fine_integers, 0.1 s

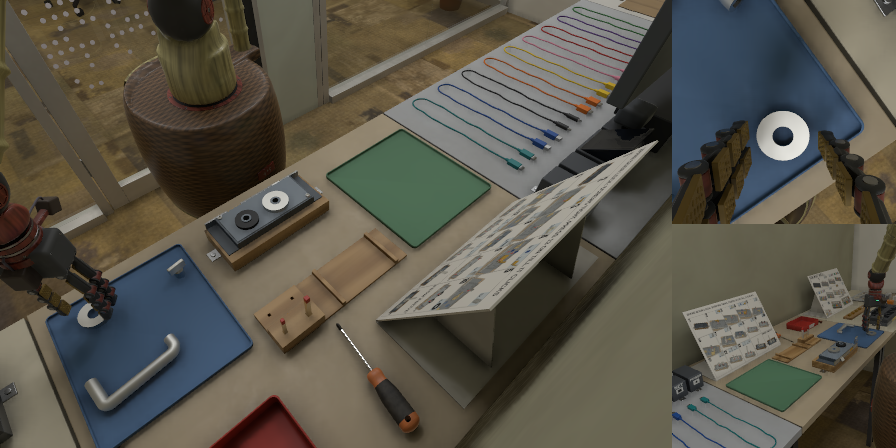R 278 -515 866, 0 0 -100, -76 -65 0, 63. Base. Camera 826 -517 1479, -39 50 -77, 80 60 -1
27825,-51502,86567,-28511,13107,13,6342,0,0,0

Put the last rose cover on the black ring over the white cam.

27805,-51555,86004,-28527,13122,7,6342,-6,-1,-1
